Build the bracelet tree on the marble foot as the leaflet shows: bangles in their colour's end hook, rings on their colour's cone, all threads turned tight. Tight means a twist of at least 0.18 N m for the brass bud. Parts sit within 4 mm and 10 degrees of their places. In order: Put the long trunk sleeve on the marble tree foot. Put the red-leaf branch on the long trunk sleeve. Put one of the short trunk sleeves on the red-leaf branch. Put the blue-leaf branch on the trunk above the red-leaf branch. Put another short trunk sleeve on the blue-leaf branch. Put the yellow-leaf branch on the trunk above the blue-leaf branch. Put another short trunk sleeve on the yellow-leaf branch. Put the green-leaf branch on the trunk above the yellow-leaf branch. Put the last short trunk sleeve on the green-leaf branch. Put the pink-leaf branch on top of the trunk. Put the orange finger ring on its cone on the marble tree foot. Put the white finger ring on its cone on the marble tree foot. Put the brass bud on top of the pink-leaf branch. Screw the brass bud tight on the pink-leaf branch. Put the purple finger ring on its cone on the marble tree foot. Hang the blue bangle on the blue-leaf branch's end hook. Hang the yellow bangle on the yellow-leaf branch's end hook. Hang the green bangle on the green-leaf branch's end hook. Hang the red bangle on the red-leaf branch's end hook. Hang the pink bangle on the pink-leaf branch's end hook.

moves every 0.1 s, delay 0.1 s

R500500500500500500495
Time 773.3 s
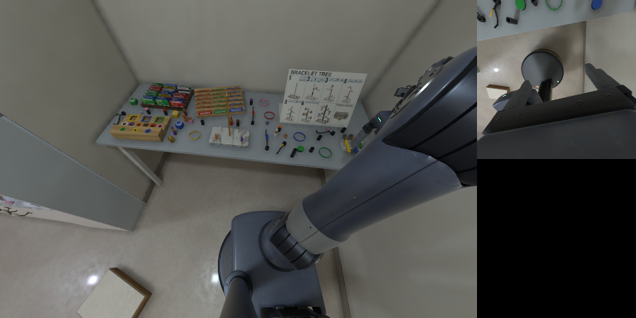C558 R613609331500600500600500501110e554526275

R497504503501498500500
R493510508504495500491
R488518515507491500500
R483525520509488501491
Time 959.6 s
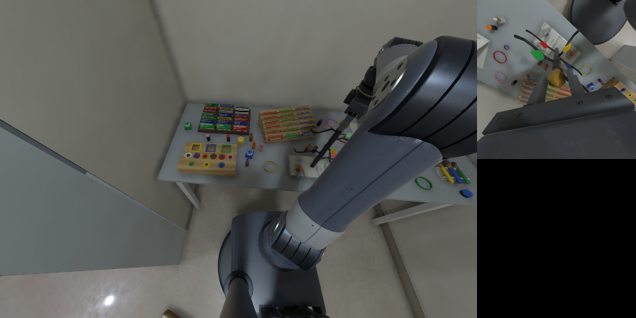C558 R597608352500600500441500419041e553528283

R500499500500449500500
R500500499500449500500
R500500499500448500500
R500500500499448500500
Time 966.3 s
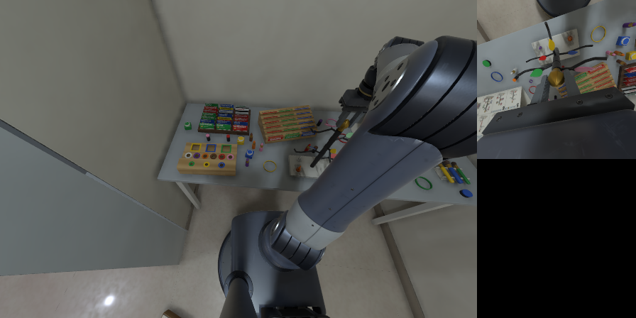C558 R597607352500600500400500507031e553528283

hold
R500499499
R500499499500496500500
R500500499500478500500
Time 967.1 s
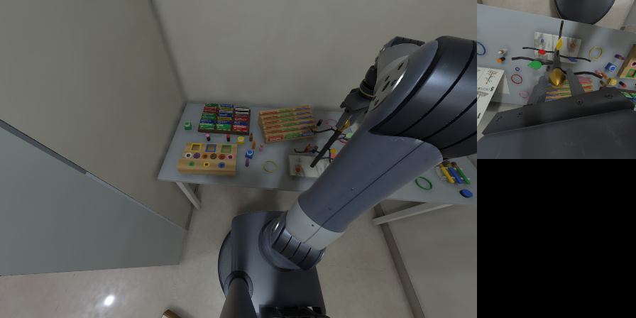C558 R597607352500600500415500447041e553527283

R500500499500449500500
R500500500499449500500
R500500500499449500500
R500500500500449500500
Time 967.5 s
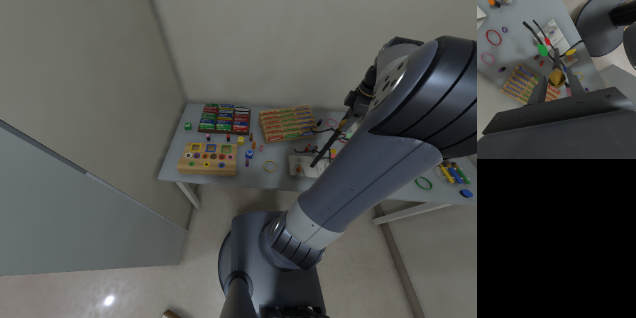C558 R597607352500600500476500403041e553528283

R500499499500448500500
R500499499500449500500
R500500500499449500500
R500500500499449500500
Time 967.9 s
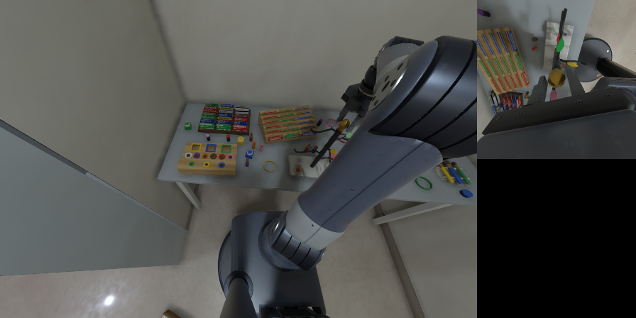C558 R597607352500600500552500415041e553528283

R499500500500449500500
R499499499500448500500
R500499499500448500500
R500500500500448500500
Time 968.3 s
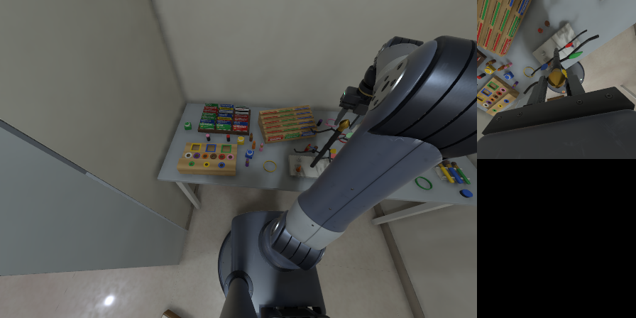C558 R597607352500600500597500476041e553527283

R500500500499449500500
R500500499499449500500
R500500499500448500500
R500499499500448500500
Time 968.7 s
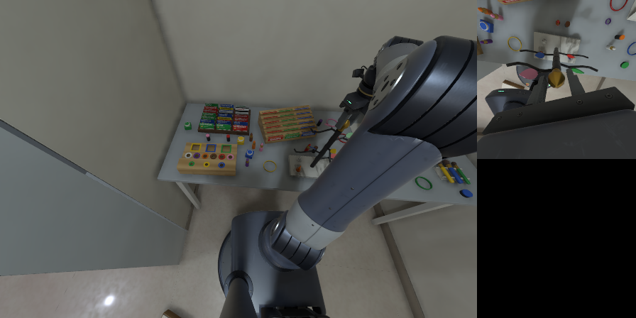C558 R597607352500600500585500552041e553528283

R500499499500449500500
R500500500500449500500
R499500499500448500500
R499500499500448500500
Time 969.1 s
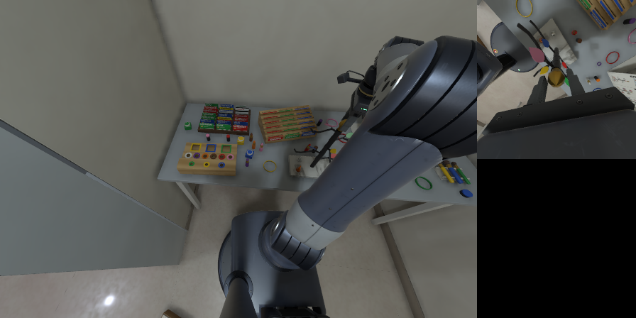C558 R597607352500600500524500597041e553528283

R500499499500448500500
R501499500500448500500
R500500500500452500500
R500500499500471500500
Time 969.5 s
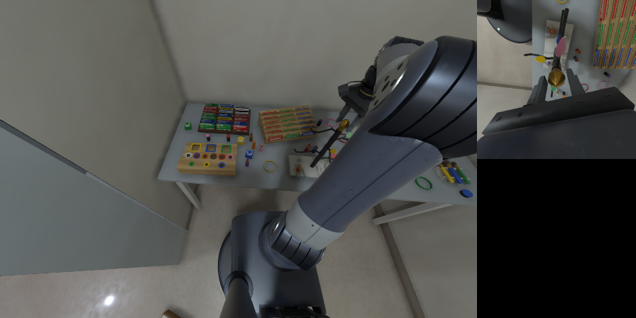C558 R597607352500600500448500586041e553528283

R500500499500490500500
hold
R500500500500500500494
hold
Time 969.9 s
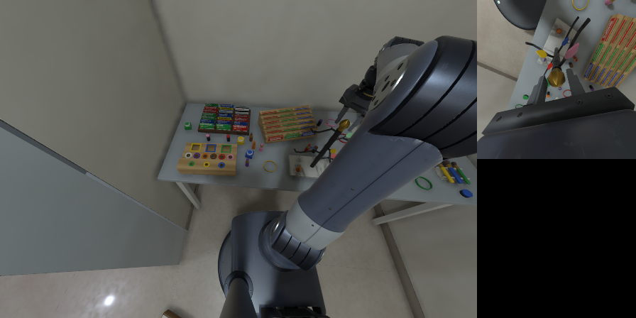C558 R597607352500600500434500576041e553528283

R500499499500500500494
hold
R500499499500500500494
hold
R500499499500504500500
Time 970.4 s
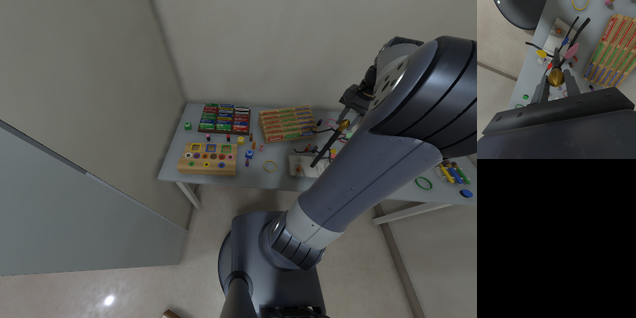C558 R597607352500600500434500575031e553528283

R500499499500522500500
R500499499500541500500
R500499500500549500500
R500499500500552500500
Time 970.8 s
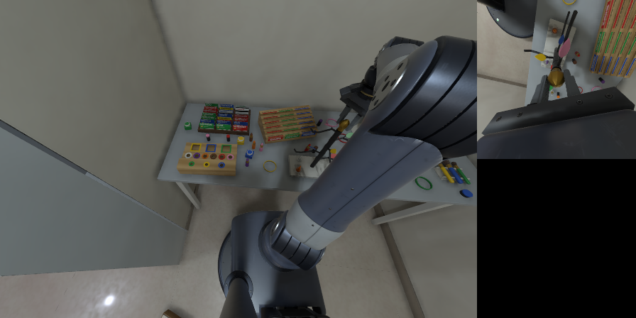C558 R597607352500600500471500596031e553528283

R500499500500552500500
R500499500500552499500
R500499500500552499500
R500499500501552500500
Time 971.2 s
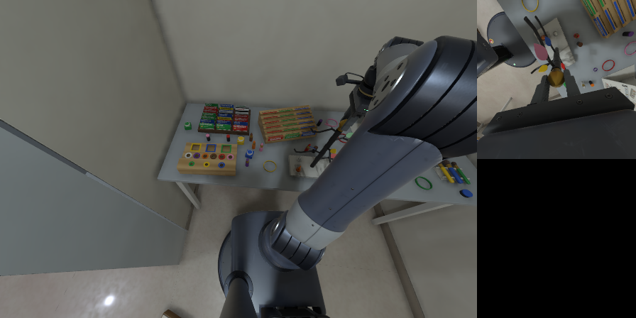C558 R597607352500600500548500588031e553528283

R500499500501551500500
R500499500501552500500
R500499500501552500500
R500499501501551499500
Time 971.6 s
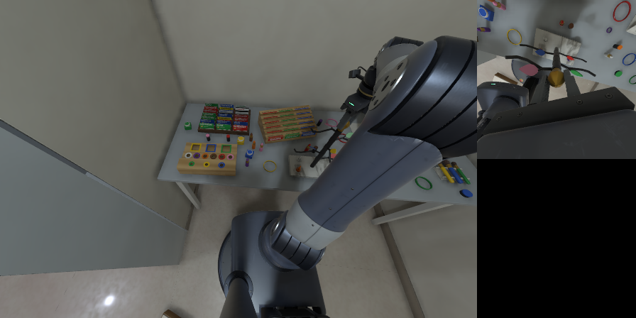C558 R597607352500600500593500538031e553528283

R500499501500551499500
R500499500500552500500
R501499500501552500500
R501499500501551500500
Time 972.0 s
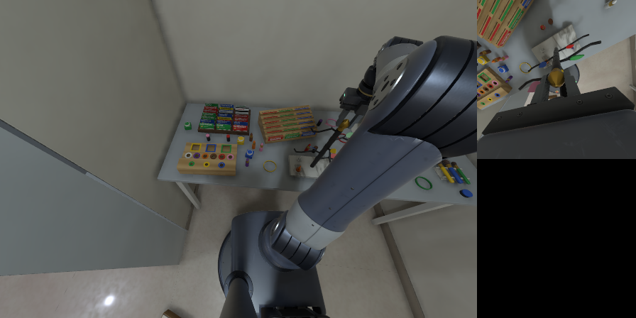C558 R597607352500600500588500453031e553528283

R501499500501552500500
R501499500501551500500
R501499500500552500500
R501499500500551500500
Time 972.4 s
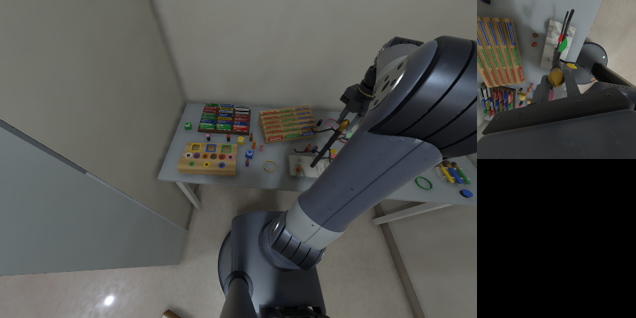C558 R597607352500600500538500407031e553528283

R501499500501552499500
R501499500501551499500
R501499500501551500500
R501499499501551500500
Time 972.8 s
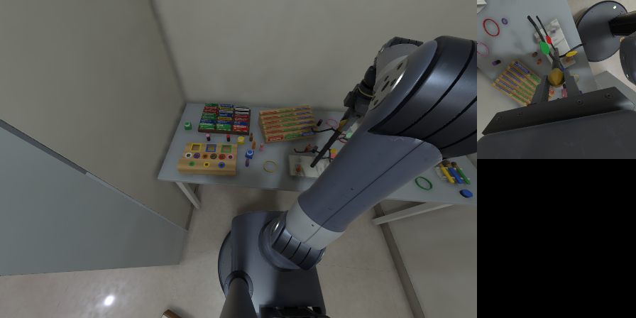C558 R597607352500600500453500412031e553528283

R501499499500551500500
R501499499500552499500
R501499499500552499500
R500499499500549499500
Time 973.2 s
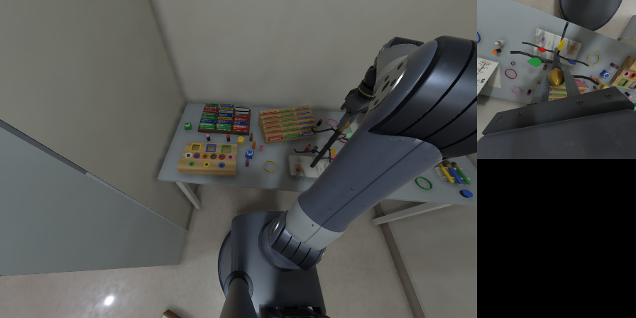C558 R597608352500600500408500461031e553528283

R500499499500529499500
R500499499500510499500
hold
hold
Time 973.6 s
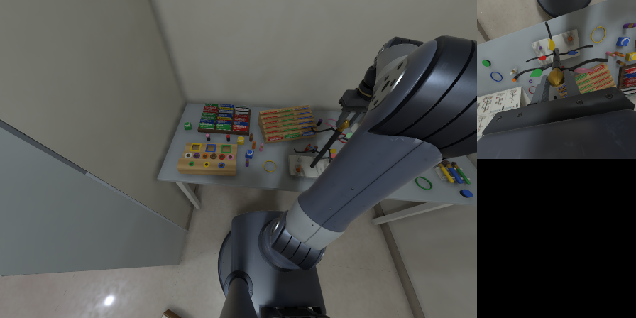C558 R597608352500600500400500507031e553528283

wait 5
R500499498500500500510
hold
hold
R500499500
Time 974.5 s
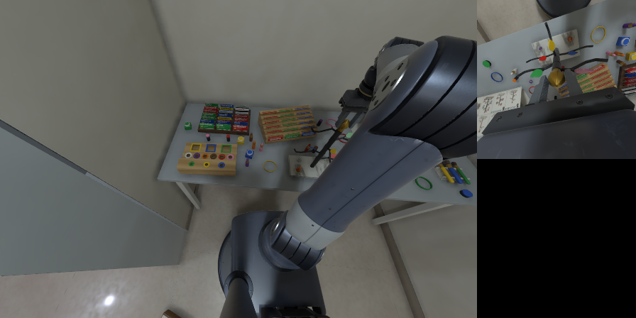C558 R597607352500600500400500507041e553528283

R500499500500488500500
R500500500500467500500
R500500500500453500500
R500500500500449500500
